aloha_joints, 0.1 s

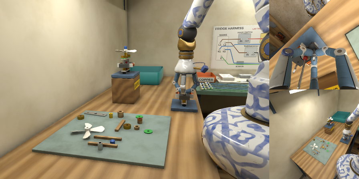R joints 54 23 10 123 -7 35 -68, 325 -270 72, 0 0 -100, 87 49 0, 7, tips 0 -12 132, 11 5 132, -10 6 132. Torso joints 491. Base. Camera 211 558 290, 37 -90 -24, -92 -38 -1
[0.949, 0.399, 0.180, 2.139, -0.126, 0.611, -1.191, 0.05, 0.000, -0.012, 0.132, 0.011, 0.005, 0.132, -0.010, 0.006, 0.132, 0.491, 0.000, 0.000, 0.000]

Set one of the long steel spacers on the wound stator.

[0.948, 0.402, 0.180, 2.139, -0.127, 0.607, -1.190, 0.00, 0.000, -0.010, 0.131, 0.009, 0.003, 0.131, -0.008, 0.005, 0.131, 0.491, 0.000, 0.000, 0.000]
